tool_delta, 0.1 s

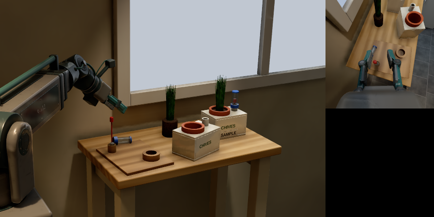R -137 554 1644, 52 67 53, 72 -1 -69, 40. Camera 723, 1 32 95, 100 -2 0

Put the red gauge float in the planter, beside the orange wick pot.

R489482483503500497500
